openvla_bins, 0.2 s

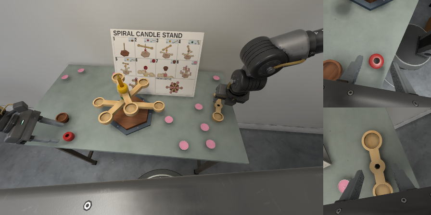R 285 -29 588, 9 27 96, 96 22 -16, 58. L -415 99 498, 56 38 73, 18 81 -56, 58. Base. Head -4 55. Camera 1269, 0 -57 -82

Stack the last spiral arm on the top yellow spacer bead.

128 131 134 128 128 128 135 128 128 128 128 128 128 135 128 128 128 128 128
